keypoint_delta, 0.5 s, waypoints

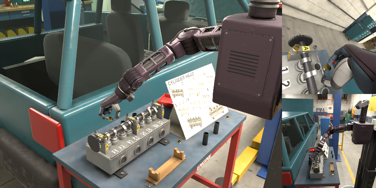R -118 559 975, 0 100 0, -100 0 1, 4, tips 15 25 90, 16 47 92, 5 37 56, -8 35 50, -18 34 45. Base. Camera 1559, 1 41 91, 100 -2 0

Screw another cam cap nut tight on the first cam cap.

R452509447495500505505500496t500502498i501494497m500500500r500499500l500500500 B500500500
